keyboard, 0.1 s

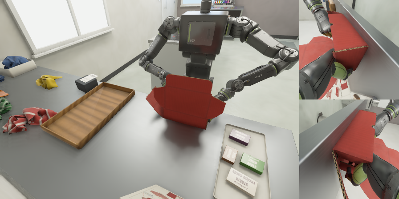R 70 556 634, -49 47 -73, 84 2 -55, 0, tips 16 36 107, 19 49 108, 6 46 62, -10 43 56, -22 41 51. L 266 559 546, -25 64 -72, 94 -3 -35, 5, tips 14 -38 122, 21 -58 123, 5 -58 124, -13 -58 121, -28 -60 109. Base. Camera 1450, -3 60 80, 100 6 0

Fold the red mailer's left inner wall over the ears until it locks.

L> x5 ring 0 1 -1
